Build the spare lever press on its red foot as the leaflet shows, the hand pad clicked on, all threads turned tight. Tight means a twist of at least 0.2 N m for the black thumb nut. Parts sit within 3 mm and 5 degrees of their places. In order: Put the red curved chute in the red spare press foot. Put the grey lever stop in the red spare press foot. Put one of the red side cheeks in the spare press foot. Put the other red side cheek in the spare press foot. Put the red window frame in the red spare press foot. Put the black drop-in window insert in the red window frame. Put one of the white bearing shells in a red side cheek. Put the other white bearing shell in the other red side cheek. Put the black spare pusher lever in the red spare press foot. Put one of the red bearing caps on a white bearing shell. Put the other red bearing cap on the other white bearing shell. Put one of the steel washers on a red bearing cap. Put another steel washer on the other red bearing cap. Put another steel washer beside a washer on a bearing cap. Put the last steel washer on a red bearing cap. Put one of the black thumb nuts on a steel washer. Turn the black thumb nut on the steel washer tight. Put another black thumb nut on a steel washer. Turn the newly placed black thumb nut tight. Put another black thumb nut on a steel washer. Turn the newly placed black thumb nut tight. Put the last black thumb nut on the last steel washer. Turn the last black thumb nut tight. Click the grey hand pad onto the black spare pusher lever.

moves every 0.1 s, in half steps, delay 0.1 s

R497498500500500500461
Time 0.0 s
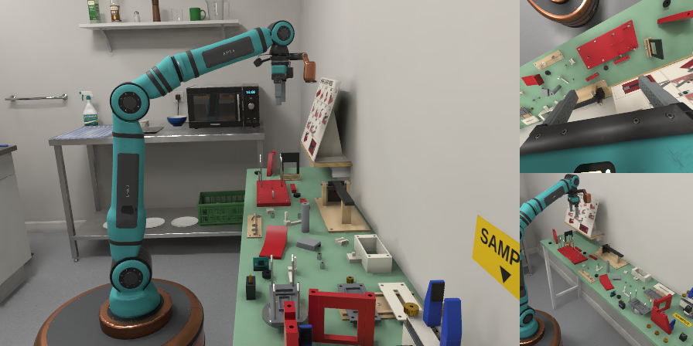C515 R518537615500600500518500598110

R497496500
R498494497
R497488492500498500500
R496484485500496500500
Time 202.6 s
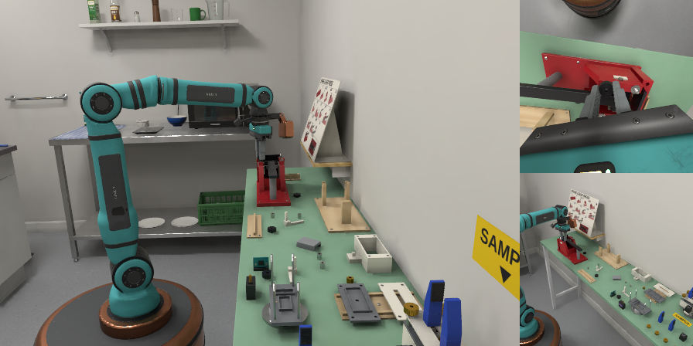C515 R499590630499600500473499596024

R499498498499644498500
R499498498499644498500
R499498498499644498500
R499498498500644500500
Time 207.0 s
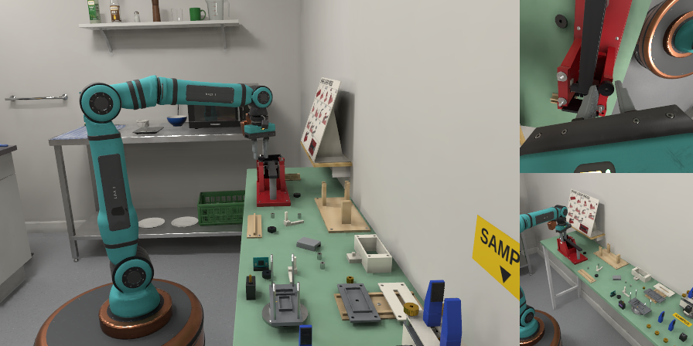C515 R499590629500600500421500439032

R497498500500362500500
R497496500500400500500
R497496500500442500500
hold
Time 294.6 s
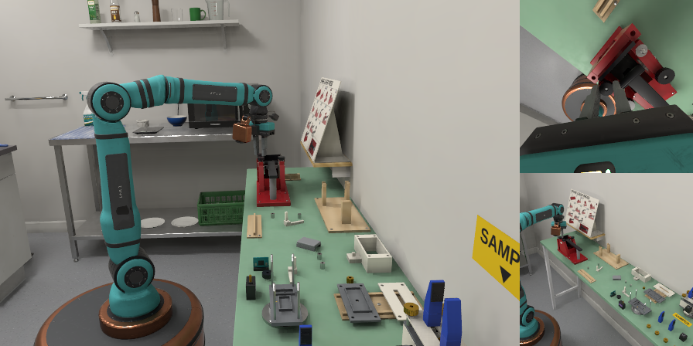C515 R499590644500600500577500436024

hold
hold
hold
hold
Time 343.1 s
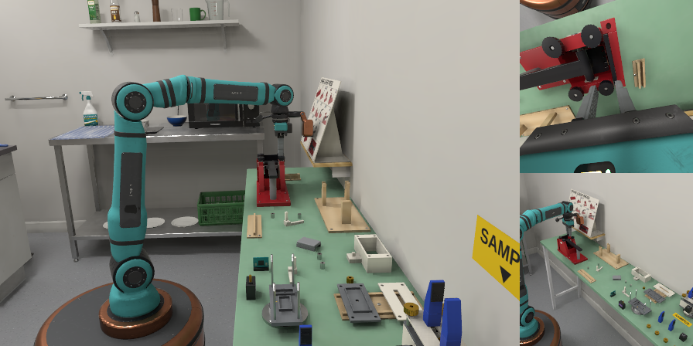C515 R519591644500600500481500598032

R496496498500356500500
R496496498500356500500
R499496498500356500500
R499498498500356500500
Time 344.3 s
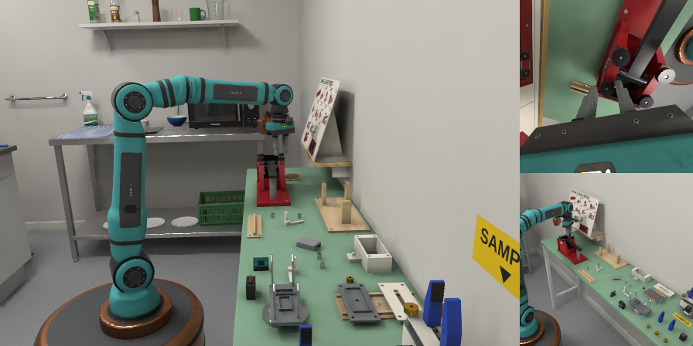C515 R519590644500600500419500442032

hold
R499496498
R499496498500508500468
R499496498500544500500
R497498500500586500500
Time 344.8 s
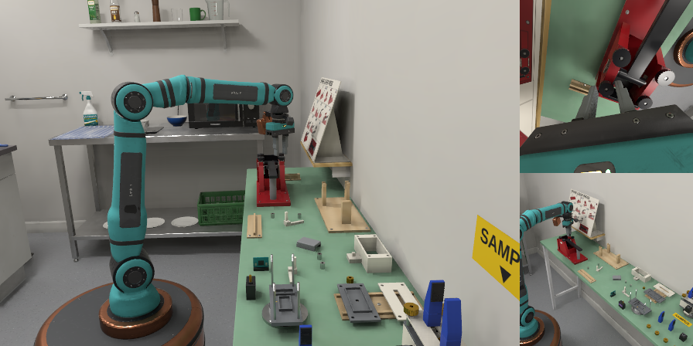C515 R519590644500600500419500441028

R497498500500618500500
R499498498500634500500
R499498498502640499500
R499498498502644499500
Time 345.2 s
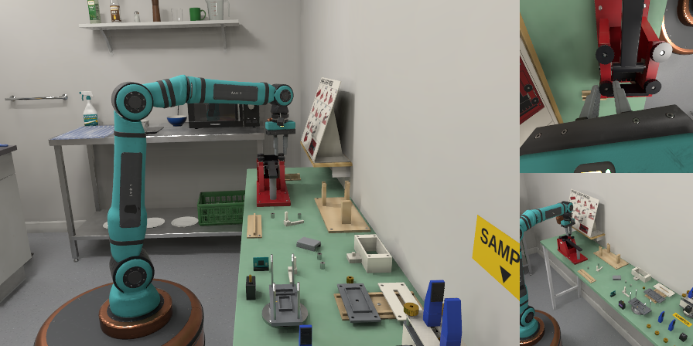C515 R519590644500600500401500489024

R499498498502644499500
R499498498502644499500
R499498498499644498500
R499498498499644498500
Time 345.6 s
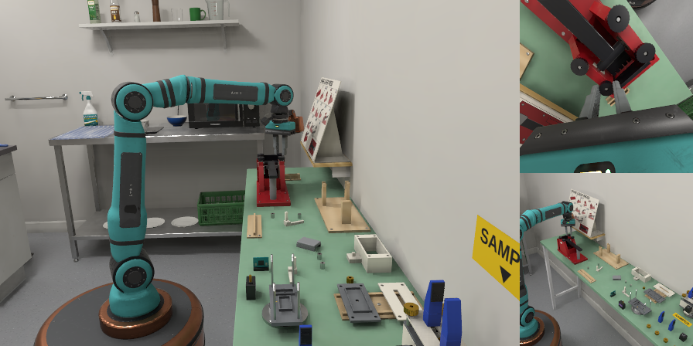C515 R519590644499600500422500562024

R499498498499644498500
R499498498499644498500
R499498498499644498500
R499498498499644498500
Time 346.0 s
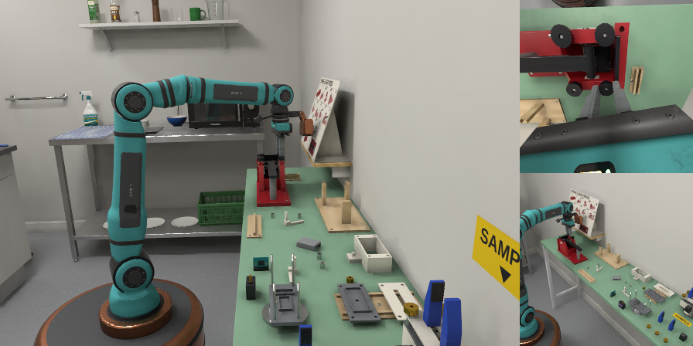C515 R519590644499600500489500599024

R499498498499644498500
R500498497499644498500
R500498497500644500500
R500498497500636500500
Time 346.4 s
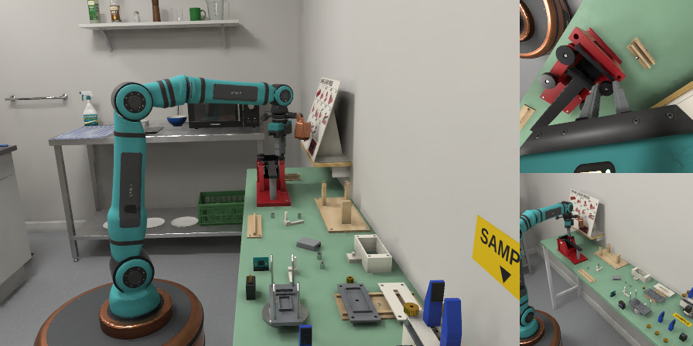C515 R519590644500600500562500578024

R500498497500600500500
R499498498500558500500
hold
hold
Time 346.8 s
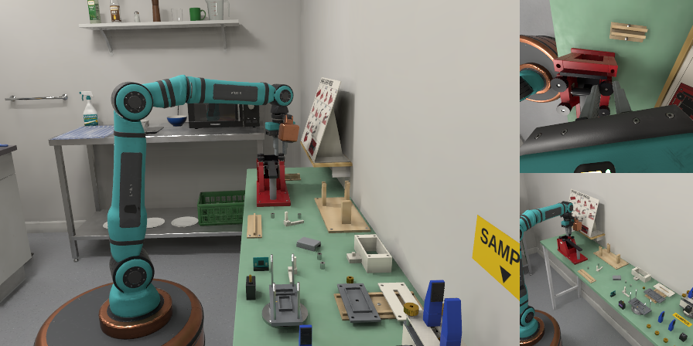C515 R519591644500600500595500531024

hold
hold
R498498497499504498510
R499498496499502498508
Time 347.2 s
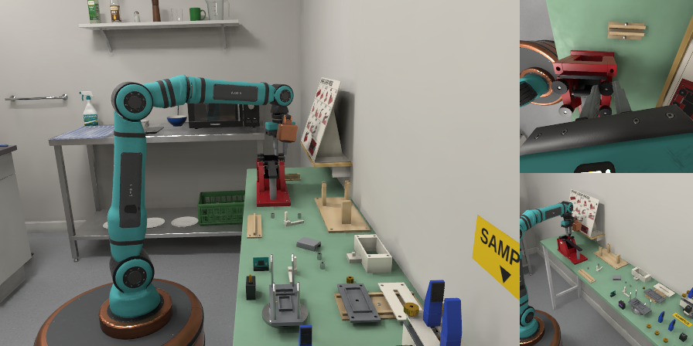C515 R519591644500600500596500527024

hold
R499496498
hold
hold
hold
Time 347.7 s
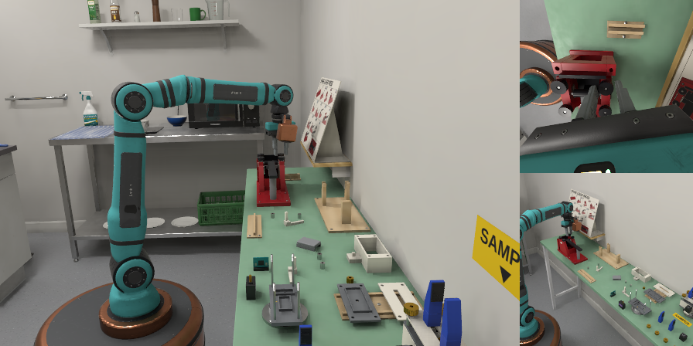C515 R519591644500600500596500526032

R496486498
R493474498500502500500
R470464497500506500500
R443462498500512500500
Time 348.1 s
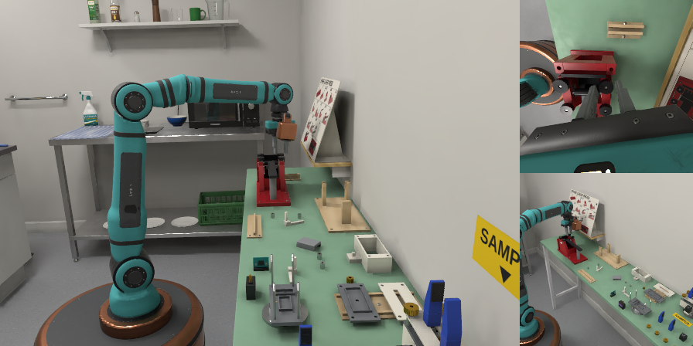C515 R519589644500600500597500526032

R413470498500518500500
R398484498500522500500
R405506497501520502500
R426524499501516502500
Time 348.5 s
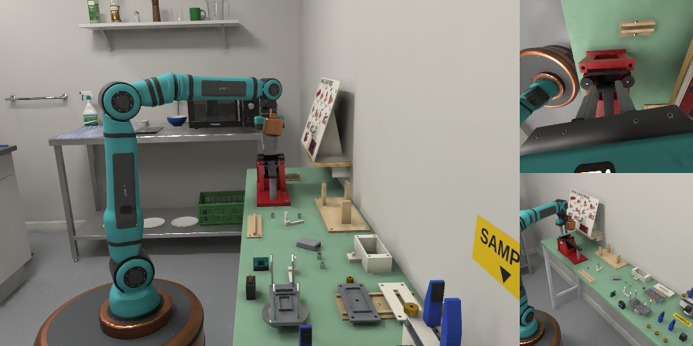C515 R506585644500600500599500517032

R456532498
R476530498
R489520498500502500500
hold
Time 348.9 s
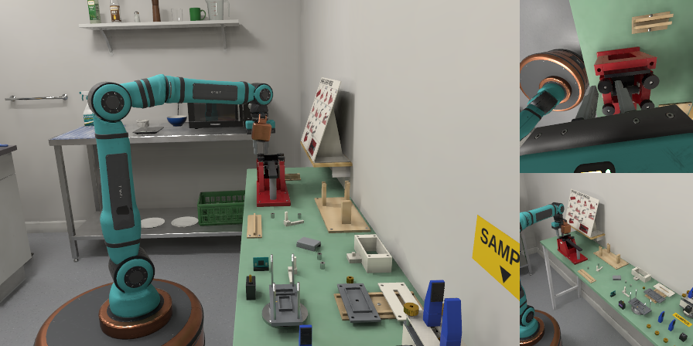C515 R499590643500600500599500511032

hold
hold
hold
R499498498500500500468
hold
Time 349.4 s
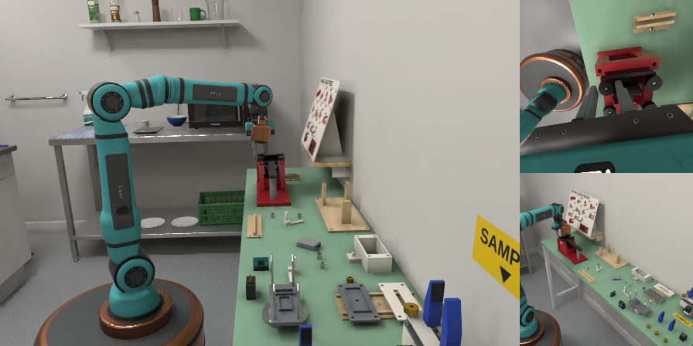C515 R499590643500600500599500511024

hold
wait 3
R499498498502522499500
R499498498502540499500
R499498498502540499500
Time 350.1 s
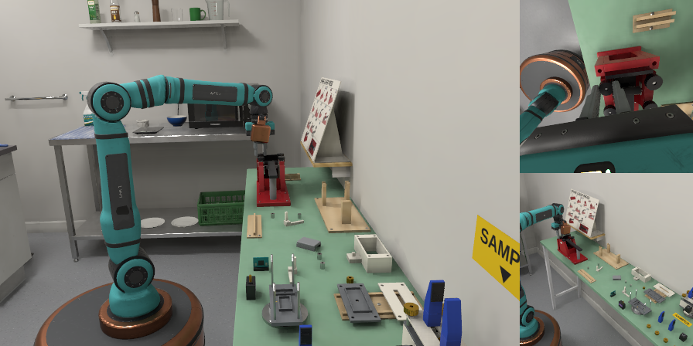C515 R499590643500600500600500504023

R499498498500528500500
hold
hold
hold
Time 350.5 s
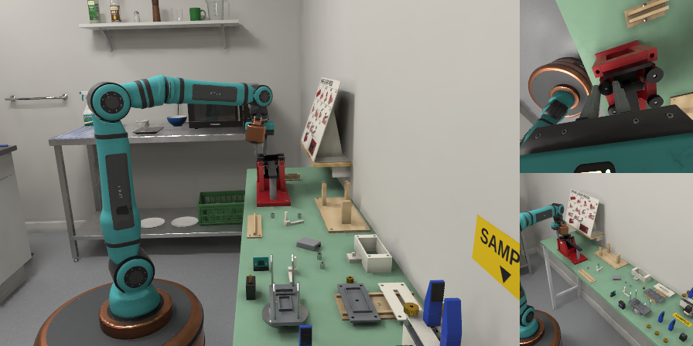C515 R499591643500600500600500493023

hold
R499498498500502500510
R499498498500502500509
hold
R497496500
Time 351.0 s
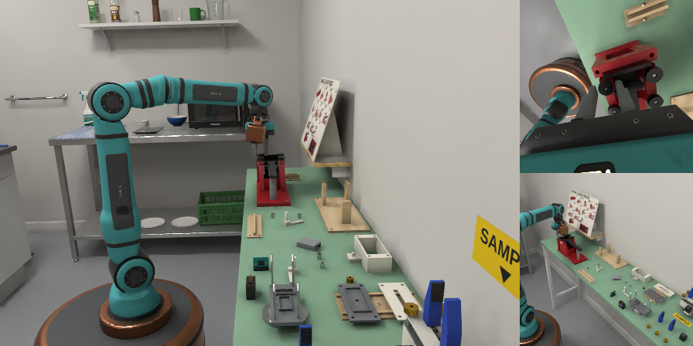C515 R499591643499600500600501493032

hold
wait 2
R496496498502500499519
R498492497
R498484491
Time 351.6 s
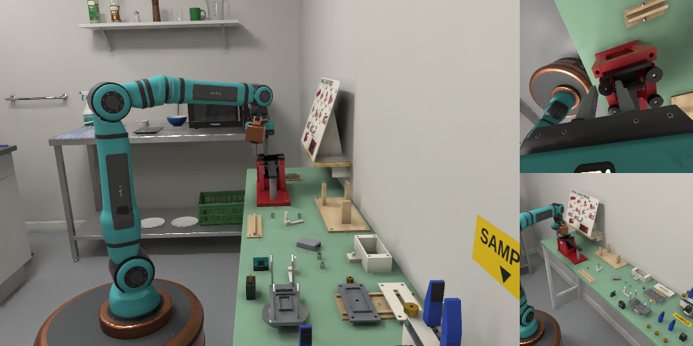C515 R499590644499600500600500492041

R502476483500498500500
R507470462500492500500
R512468436500486500500
R518474401500480500500
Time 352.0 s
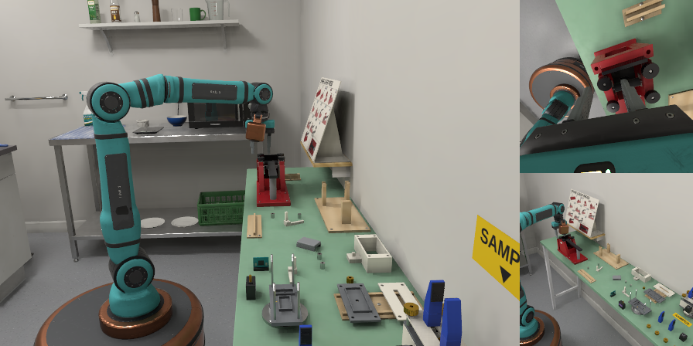C515 R500588642500600500600500493051

R525484375499474498500
R530498354499470498500
R533508342499468498500
R532514335499466498500
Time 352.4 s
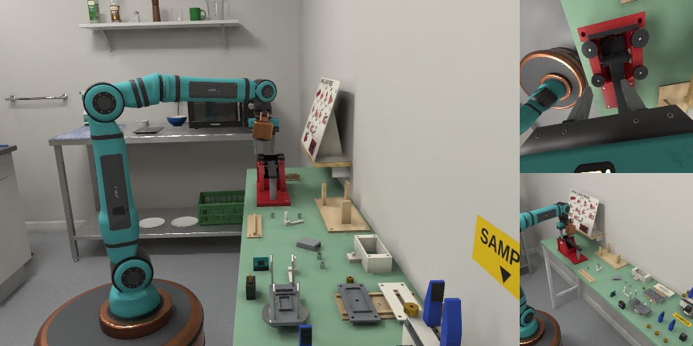C515 R504585622500600501600500508051

R534516331497466500500
R534516331497466500500
R534516331497466500500
R534518331499466498500
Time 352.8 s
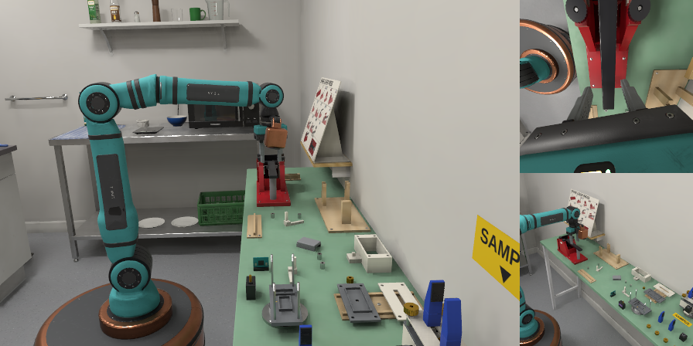C515 R510588596500600501597500526051

R534518331499464498500
R534520331497464500500
R534520331497464500500
R534518331497466500500
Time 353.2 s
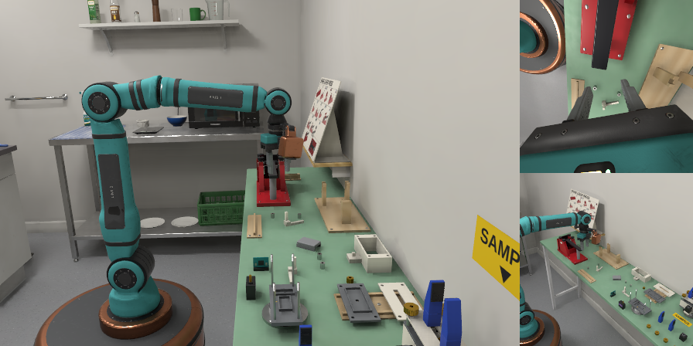C515 R515591570500600501590500544051

R534518331497466500500
R536518329497466500500
R534520331497466500500
R534522331499464498500
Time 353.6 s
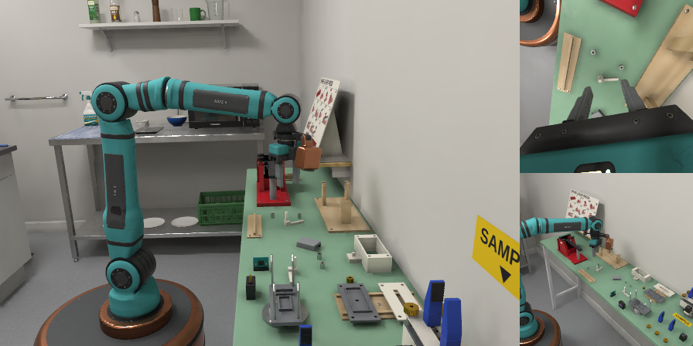C515 R521594547500600501581500558051

R534524333499466498500
R533532339497466500500
R531540353497470500500
R525552381497474500500
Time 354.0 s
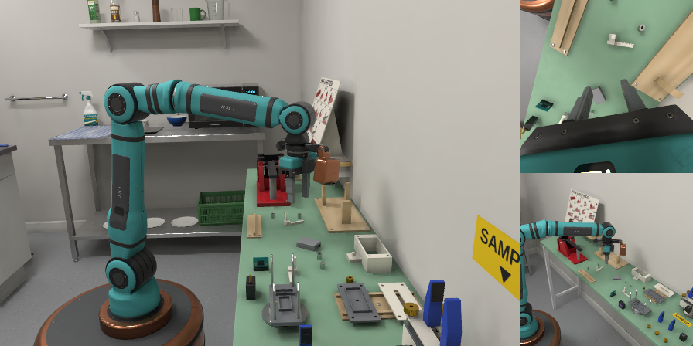C515 R526597521500600501569499572051

R518558411497482500500
R511556442497488500500
R506548468
R502534486
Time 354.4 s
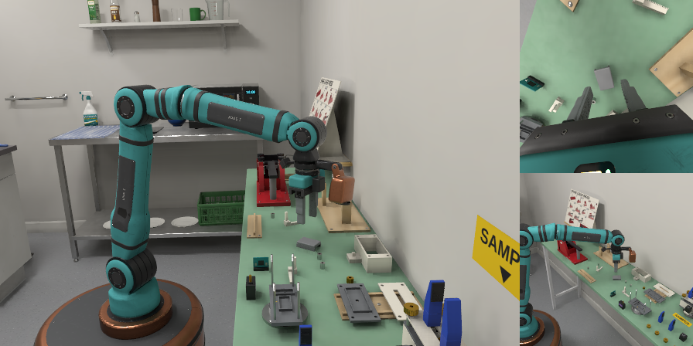C515 R530606505500600500560500580051

R499520496
hold
R498502501500500500500
hold
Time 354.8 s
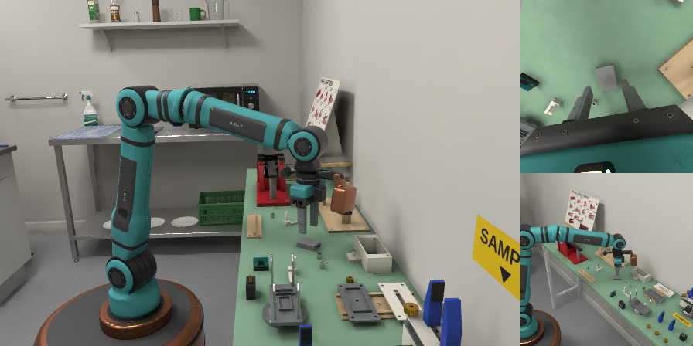C515 R530611503500600500559500581051

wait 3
R500498503
R499498506
hold
hold
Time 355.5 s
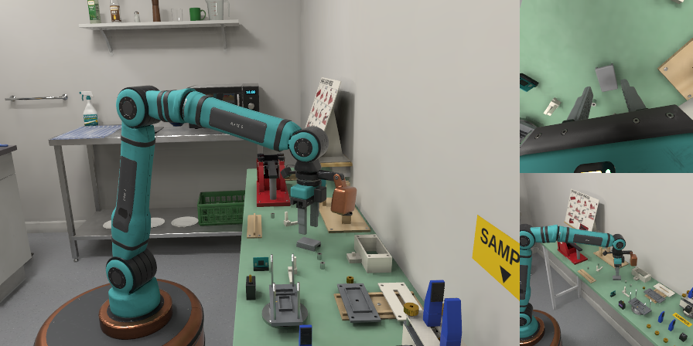C515 R530611503500600500559500581051

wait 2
R500508503
R500522503
R501544504
R500558503500498500500
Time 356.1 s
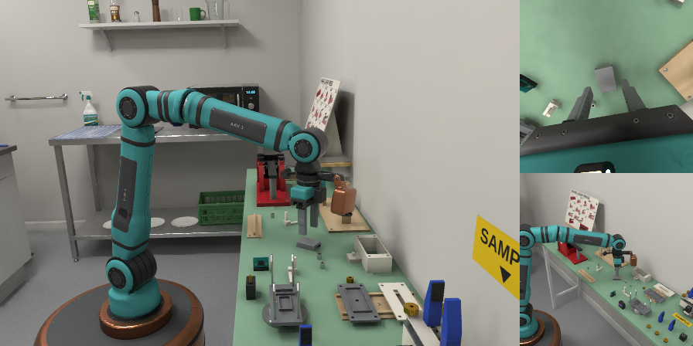C515 R530613503500600500559500581051

R498558504
R497546502
R497526502
R498512501
